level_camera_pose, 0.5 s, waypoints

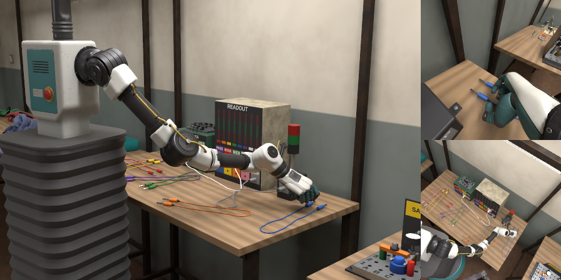R 330 556 1595, 24 89 38, 84 0 -54, 13, tips 17 27 107, 17 66 108, 6 43 74, -10 40 66, -21 39 59. Base. Camera 1435, 0 21 98, 100 0 0
R583639649524589538584500446013t500500500i500500500m500500500r500500500l500500500 B500500500

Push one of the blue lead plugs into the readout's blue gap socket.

R587648652522589540587500451013t500499500m500500499l499500499
